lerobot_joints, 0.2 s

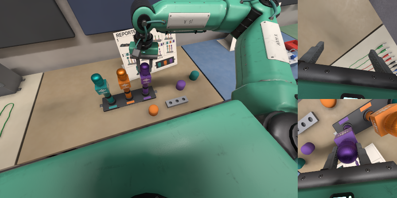R joints 100 37 -89 118 -79 93 -79, 476 -111 225, 0 0 -100, 34 94 0, 42. L joints 100 80 -76 113 -78 111 -107, 447 460 297, -1 0 -100, -60 80 1, 110. Torso joints 593. Base. Camera 117 -18 567, 48 -15 -86, -30 -95 0
{"right_j1.pos": 100.4, "right_j2.pos": 36.9, "right_j3.pos": -88.8, "right_j4.pos": 117.6, "right_j5.pos": -79.2, "right_j6.pos": 92.6, "right_j7.pos": -79.3, "right_grip.pos": 38, "left_j1.pos": 99.8, "left_j2.pos": 80.3, "left_j3.pos": -76.2, "left_j4.pos": 113.3, "left_j5.pos": -78.5, "left_j6.pos": 111.3, "left_j7.pos": -107.4, "left_grip.pos": 100, "t1.pos": 592.6, "forward.pos": 0.0, "left.pos": 0.0, "turn_left.pos": 0.0}

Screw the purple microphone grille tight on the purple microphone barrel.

{"right_j1.pos": 100.9, "right_j2.pos": 37.0, "right_j3.pos": -90.2, "right_j4.pos": 117.9, "right_j5.pos": -79.7, "right_j6.pos": 91.7, "right_j7.pos": -51.7, "right_grip.pos": 30, "left_j1.pos": 99.9, "left_j2.pos": 80.2, "left_j3.pos": -76.2, "left_j4.pos": 113.2, "left_j5.pos": -78.5, "left_j6.pos": 111.4, "left_j7.pos": -107.4, "left_grip.pos": 100, "t1.pos": 591.9, "forward.pos": 0.1, "left.pos": -0.2, "turn_left.pos": 0.0}
